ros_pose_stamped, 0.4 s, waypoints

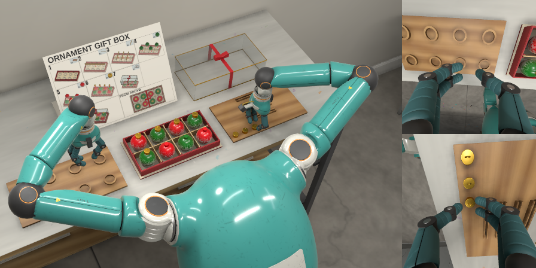R 380 -300 39, 2 -1 -100, 100 0 2, 23, tips 0 -21 145, 12 19 147, -12 19 147. L 430 300 132, 1 4 -100, 0 -100 -4, 23, tips 0 21 145, 12 -19 146, -12 -19 147. Base. Camera -585 524 1543, 53 -33 -79, -47 -88 5
right_pose: {position: {x: 0.3803, y: -0.2999, z: 0.0390}, orientation: {x: 0.707, y: 0.707, z: 0.004, w: 0.010}}
right_gripper: {position: 0.0226}
right_thumb: {thumb_x: 0.0000, thumb_y: -0.0205, thumb_z: 0.1454}
right_index: {index_x: 0.0115, index_y: 0.0191, index_z: 0.1466}
right_middle: {middle_x: -0.0115, middle_y: 0.0193, middle_z: 0.1468}
left_pose: {position: {x: 0.4303, y: 0.3005, z: 0.1322}, orientation: {x: -1.000, y: 0.000, z: -0.003, w: 0.019}}
left_gripper: {position: 0.0225}
left_thumb: {thumb_x: 0.0000, thumb_y: 0.0206, thumb_z: 0.1454}
left_index: {index_x: 0.0115, index_y: -0.0191, index_z: 0.1464}
left_middle: {middle_x: -0.0115, middle_y: -0.0190, middle_z: 0.1465}
base: {forward: 0.0000, left: 0.0000, turn_left: 0.000}

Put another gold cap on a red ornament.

right_pose: {position: {x: 0.3801, y: -0.3000, z: 0.0245}, orientation: {x: 0.707, y: 0.707, z: 0.008, w: 0.009}}
right_gripper: {position: 0.0149}
right_thumb: {thumb_x: 0.0000, thumb_y: -0.0160, thumb_z: 0.1454}
right_index: {index_x: 0.0115, index_y: 0.0146, index_z: 0.1466}
right_middle: {middle_x: -0.0115, middle_y: 0.0143, middle_z: 0.1468}
left_pose: {position: {x: 0.4302, y: 0.3005, z: 0.1324}, orientation: {x: -1.000, y: 0.000, z: -0.003, w: 0.019}}
left_thumb: {thumb_x: 0.0000, thumb_y: 0.0207, thumb_z: 0.1454}
left_index: {index_x: 0.0115, index_y: -0.0189, index_z: 0.1464}
left_middle: {middle_x: -0.0115, middle_y: -0.0194, middle_z: 0.1465}
base: {forward: -0.0001, left: 0.0001, turn_left: 0.000}
